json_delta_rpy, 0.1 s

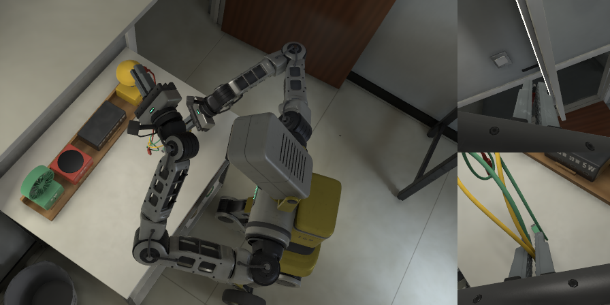R 401 -205 126, 54 41 -73, 63 -78 2, 6. L 475 -68 630, 73 -68 9, -43 -36 83, 7. Base. Camera 214 473 1516, 0 -42 -91, -96 -27 12

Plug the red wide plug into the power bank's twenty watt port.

{"left": {"grip": 0.00}}
